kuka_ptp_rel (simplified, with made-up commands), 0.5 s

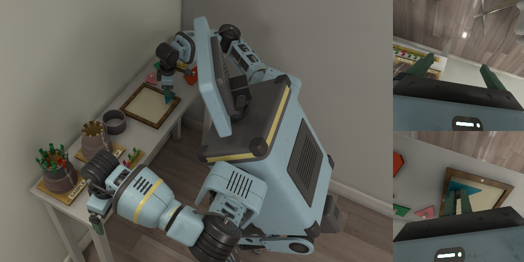R joints 134 45 -84 107 98 -99 41, 509 -211 66, -1 0 -100, -37 93 0, 11. L joints 51 133 3 99 135 -99 9, 370 470 281, 0 0 -100, 0 100 0, 110. Torso joints 236. Base. Camera 5 883 1267, 20 -61 -77, -93 -37 5

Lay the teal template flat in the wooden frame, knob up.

R: PTP_REL {A1 -2.26, A2 -0.07, A3 -0.75, A4 0.88, A5 -2.17, A6 1.72, A7 -1.44}
R: GRIP(0.0)
